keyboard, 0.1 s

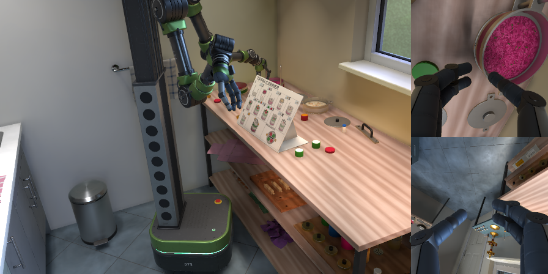R 45 528 1254, 22 87 -45, 46 31 83, 36, tips 0 -27 145, 12 26 147, -12 26 147. L 323 893 2519, 24 96 14, 82 -28 50, 23, tips 0 21 146, 12 -19 147, -12 -19 147. Base. Camera 1762, -4 45 89, 100 9 0

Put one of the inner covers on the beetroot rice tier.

L> r4 s23 k1 e3 j1
